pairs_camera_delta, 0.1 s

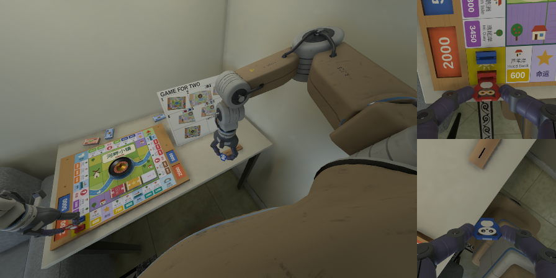R 63 69 589, 0 63 78, 88 37 -30, 27, tips 0 -21 146, 0 23 146. L -484 301 479, 0 63 78, 88 -37 31, 28, tips 0 23 146, 0 -22 146. Base. Camera 639, 0 -63 -78

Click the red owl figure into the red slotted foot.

R: position x=-31 y=+31 z=-25 rotation rx=-0.6 ry=+11.0 rz=+14.2 grip=-15 thumb thumb_x=+0 thumb_y=+15 thumb_z=-6 index index_x=+0 index_y=-23 index_z=-9 | L: position x=+0 y=+0 z=+0 rotation rx=+0.0 ry=+0.0 rz=+0.0 grip=-15 thumb thumb_x=+0 thumb_y=-14 thumb_z=-5 index index_x=+0 index_y=+22 index_z=-8 | base forward=+0 left=+0 turn_left=+0.0
